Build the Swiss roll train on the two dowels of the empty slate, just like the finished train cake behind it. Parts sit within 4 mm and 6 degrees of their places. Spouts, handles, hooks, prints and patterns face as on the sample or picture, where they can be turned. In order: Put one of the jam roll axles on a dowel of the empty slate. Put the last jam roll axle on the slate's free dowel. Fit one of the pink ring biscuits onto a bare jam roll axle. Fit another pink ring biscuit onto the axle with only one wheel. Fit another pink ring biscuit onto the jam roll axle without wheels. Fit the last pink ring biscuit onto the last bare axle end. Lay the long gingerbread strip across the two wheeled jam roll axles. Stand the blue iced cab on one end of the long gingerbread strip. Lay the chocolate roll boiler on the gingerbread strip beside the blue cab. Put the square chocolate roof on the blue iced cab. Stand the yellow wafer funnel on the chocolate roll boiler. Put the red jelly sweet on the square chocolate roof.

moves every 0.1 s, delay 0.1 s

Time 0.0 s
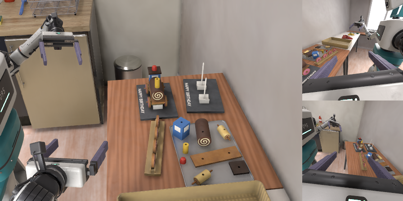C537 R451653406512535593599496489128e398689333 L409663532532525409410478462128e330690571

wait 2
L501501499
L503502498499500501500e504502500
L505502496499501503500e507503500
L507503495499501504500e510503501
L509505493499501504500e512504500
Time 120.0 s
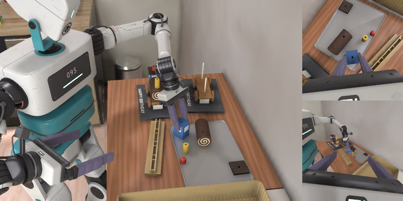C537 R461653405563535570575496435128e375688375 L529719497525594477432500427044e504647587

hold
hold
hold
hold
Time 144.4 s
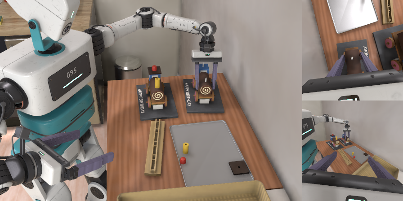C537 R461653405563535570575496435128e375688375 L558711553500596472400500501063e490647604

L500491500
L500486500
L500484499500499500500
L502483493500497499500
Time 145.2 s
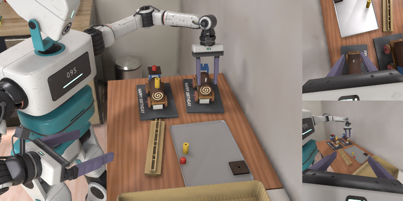C537 R461653406563535570575496435128e375688375 L560702545506595470401503488063e492645602

L509505461497482497508
L508506462497482497500
L508507462497482497500e511497487
L508508462497482497500
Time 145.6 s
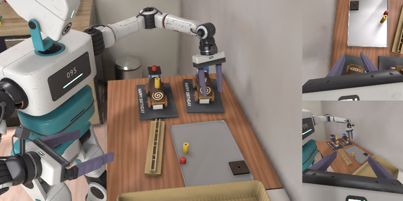C537 R461653406563535570575496435128e375688375 L564704528518594470408505461071e497645597

L509507462497482497500
L508508463497482497500
L509508463497482497500
L508508463497482497500
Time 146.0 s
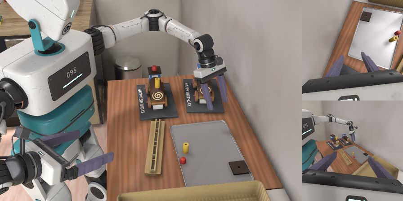C537 R461653405563535570575496435128e375688375 L568707512530592473422507438071e503645588

L508508463497481497500
L508508463497481497500
L509508463497482497500e515499464
L508508464497482497500e514498460
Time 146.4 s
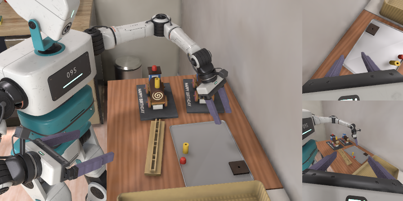C537 R461653405563535570575496435128e375688375 L571711495540589480442507419071e511645574

L508507464498482497500
L508507464498482497500
L508508464497482497500
L507508464497482497500
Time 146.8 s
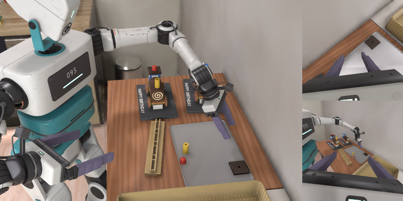C537 R461653405563535570575496435128e375688375 L575714480548587489467506406071e515646554

L507509464497482497500
L507509464497482497500
L507510465498482497500
L507510466498483497500
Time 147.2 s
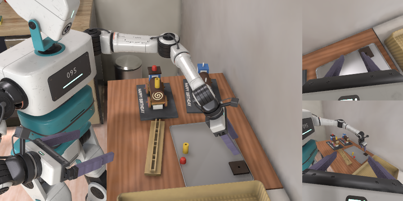C537 R461653405563535570575496435128e375688375 L578718464553585499494503400071e513650530

L506511469498485497500
L504510479498490498500
L502508488499494498500
hold
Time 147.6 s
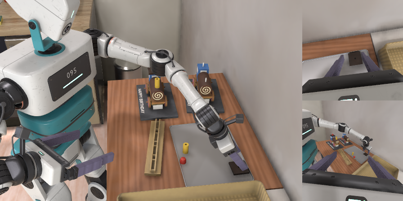C537 R461653405563535570575496435128e375688375 L580723453554584508514501401071e506655511

hold
L501500500
hold
hold
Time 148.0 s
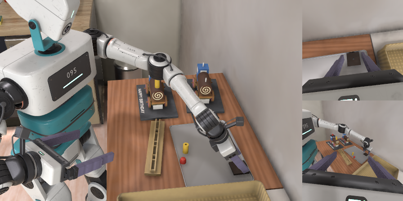C537 R461653406563535570575496435128e375688375 L581723452555583509515500401071e506655510

L500503500
L500506500
L499510500
L499511500
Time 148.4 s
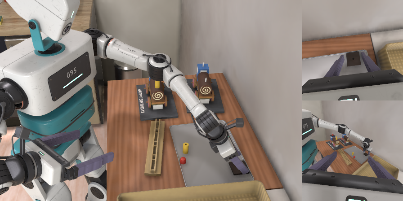C537 R461653405563535570575496435128e375688375 L580726452555583509515500401071e505656510

L500510500
L500507499
hold
hold
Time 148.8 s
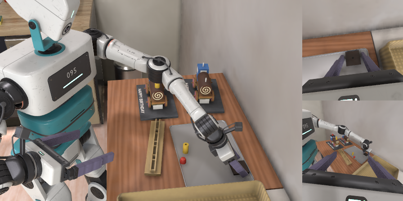C537 R461653405563535570575496435128e375688375 L580729452555583508515500401071e505658509

L500500501499500500486
hold
L501500500500500500500
hold
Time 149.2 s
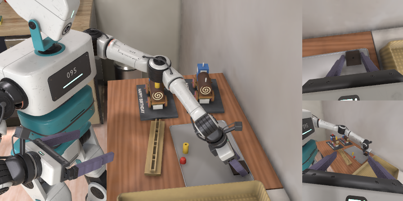C537 R461653406563535570575496435128e375688375 L581729452555583508515500401059e505658510

L499500499
hold
hold
hold
L500494501
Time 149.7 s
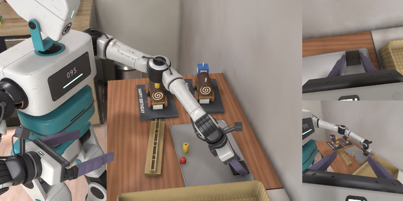C537 R461653405563535570575496435128e375688375 L580729452555583508515500401058e505658510

L500488502
L499480509
L497474518
L496472531500501500500
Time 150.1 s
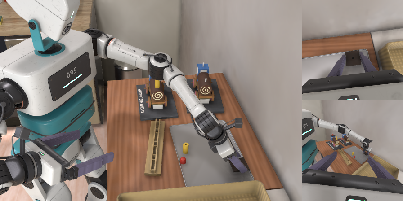C537 R461653405563535570575496435128e375688375 L580723454556583508514500401058e509653517

L494473541
L494477547500501501500
L493480549500502501500
L492483551
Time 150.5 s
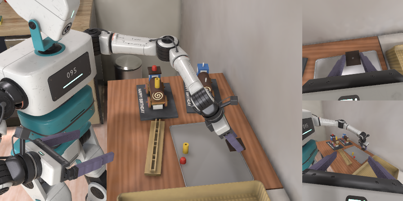C537 R461653405563535570576496435128e375689375 L577712472556583506512499401058e515646541

L492485552501501501500
L493486551501502501500e495490552
L493486551e491490551
L492486552500501500500e487493551
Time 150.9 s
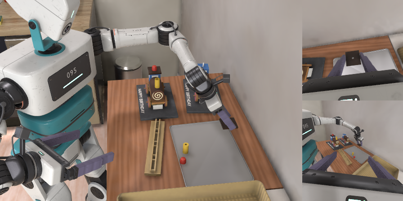C537 R461653405562535570576496435128e375688375 L574705494556583505509500400058e513642565

L492487552500501500500
L493486551501502501500
L493485551
L493486551500501500500
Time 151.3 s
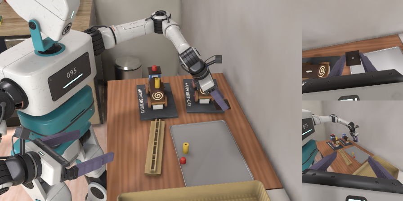C537 R461653406562535570576496435128e375689375 L570699516556583504507500400058e504641586

L493486551500501500500
L493486551501502500500
L493486550
L492487549500501501500
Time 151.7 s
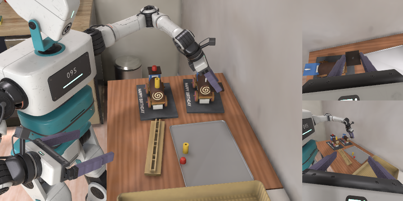C537 R461653405562535570576496435128e375689375 L567692538556583502504500400058e490644604

L493487549500501501500
L493488548500502500500
L493489546
L493491545501501500500
